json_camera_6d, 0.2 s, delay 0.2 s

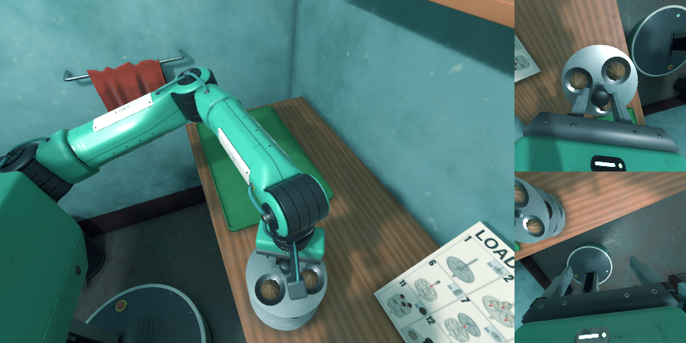R -46 297 280, 4 67 74, 16 73 -66, 110. L 59 184 505, 3 66 75, -98 -12 15, 42. Base. Camera 706, -4 -67 -74
{"right": {"position": [-0.046, 0.297, 0.280], "rotation": [0.987, -0.141, 0.077, 0.156, 0.732, -0.663], "gripper": 0.110}, "left": {"position": [0.059, 0.184, 0.505], "rotation": [-0.194, 0.737, -0.647, -0.980, -0.124, 0.153], "gripper": 0.042}, "base": [0.000, 0.000, 0.000]}

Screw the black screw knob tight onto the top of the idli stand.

{"right": {"position": [-0.045, 0.297, 0.280], "rotation": [0.987, -0.142, 0.076, 0.156, 0.731, -0.664], "gripper": 0.110}, "left": {"position": [0.059, 0.184, 0.505], "rotation": [0.639, 0.562, -0.526, -0.769, 0.493, -0.407], "gripper": 0.042}, "base": [0.000, 0.000, 0.000]}
